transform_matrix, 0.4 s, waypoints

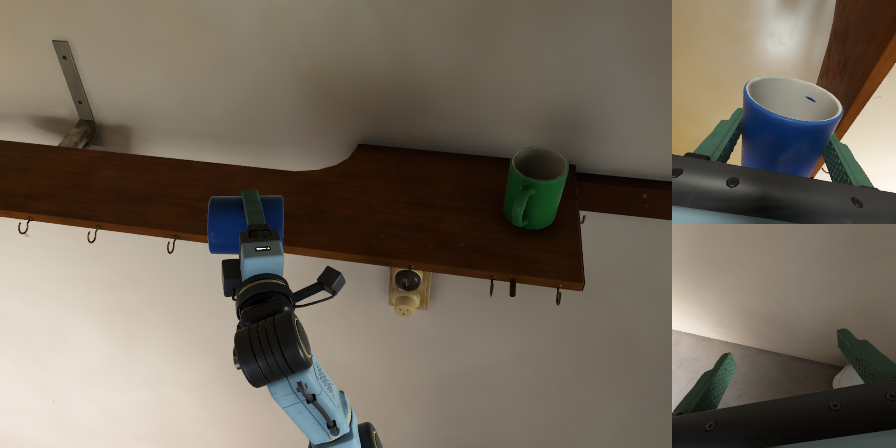R 444 -249 1263, 69 30 -66, 41 -91 1, 110. L 462 539 1818, 91 41 0, -6 14 -99, 78. Camera -138 274 2421, 71 17 -69, 21 -98 -4
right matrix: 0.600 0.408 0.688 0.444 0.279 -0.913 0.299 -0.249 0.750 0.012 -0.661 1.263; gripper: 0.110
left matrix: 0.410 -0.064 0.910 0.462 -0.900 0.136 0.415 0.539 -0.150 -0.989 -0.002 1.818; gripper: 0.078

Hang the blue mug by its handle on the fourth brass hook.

right matrix: 0.599 0.408 0.689 0.444 0.278 -0.913 0.299 -0.249 0.751 0.013 -0.661 1.263
left matrix: 0.562 -0.133 0.817 0.441 -0.652 0.537 0.535 0.569 -0.510 -0.833 0.215 1.798; gripper: 0.068
